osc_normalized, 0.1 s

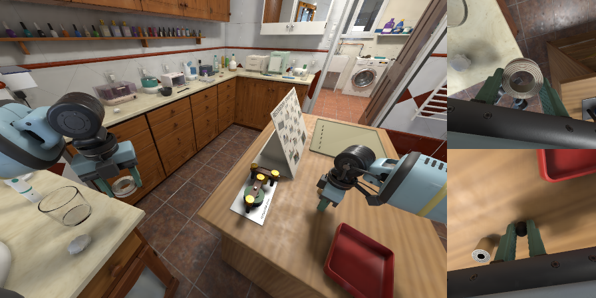R 560 -286 15, 0 0 -100, -82 57 0, 18. L 429 317 161, 0 -1 -100, 63 -77 1, 56. Base. Head 9 37. Camera 212 13 487, 79 12 -60, 15 -99 0

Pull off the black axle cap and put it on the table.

[0.000, -0.003, 0.006, 0.000, 0.000, 0.000, 0.44, 0.000, 0.000, 0.000, 0.000, 0.000, 0.000, 0.12, 0.000, 0.000, 0.000, 0.000, 0.000]
